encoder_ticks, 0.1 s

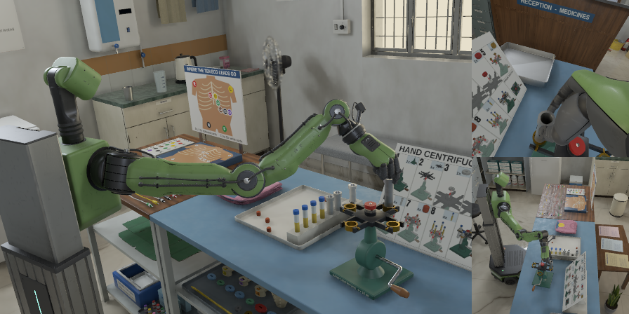R joints 67 61 51 -94 65, 443 -767 275, 35 -10 -93, -35 -94 -2, 13, tips 16 27 124, 15 65 125, 7 45 63, -10 43 56. Torso joints 597. Base. Camera -719 -1171 791, 74 58 -33, 58 -81 -10
2814,2746,2632,981,2787,13,16,27,124,15,65,125,7,45,63,-10,43,56,597,0,0,2048

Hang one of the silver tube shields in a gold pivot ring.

2813,2746,2630,983,2788,0,17,38,121,17,54,122,7,45,63,-10,43,56,597,0,0,2048
